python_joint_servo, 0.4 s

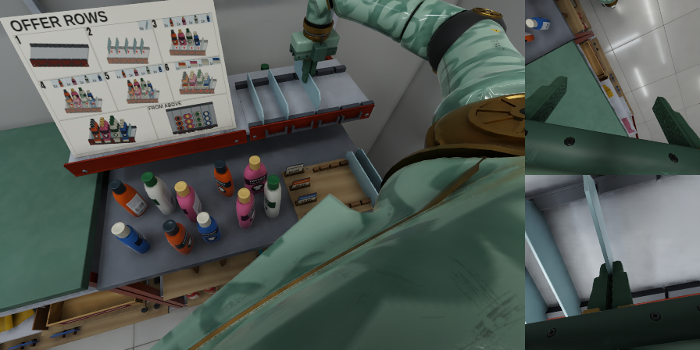R joints 66 70 -61 76 -135 106 -3, 462 -541 1050, 5 -3 -100, -44 -90 0, 3. L joints 168 67 -131 109 -113 142 -173, 325 379 1350, 1 1 -100, -43 90 0, 110. Torso joints 431. Base. Head -41 56. Camera 91 -46 1455, 42 -36 -83, -66 -75 0
right.servo_j([1.143, 1.223, -1.072, 1.331, -2.348, 1.845, -0.060])
right.gripper.move(0.003)
left.servo_j([2.931, 1.166, -2.292, 1.894, -1.968, 2.480, -3.013])
left.gripper.move(0.110)
torso.move(0.431)
base.move(0.000, 0.000, 0.000)
head.move(-0.717, 0.986)

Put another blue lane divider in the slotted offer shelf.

right.servo_j([1.139, 1.216, -1.073, 1.319, -2.349, 1.832, -0.059])
right.gripper.move(0.000)
left.servo_j([2.931, 1.166, -2.293, 1.893, -1.969, 2.480, -3.014])
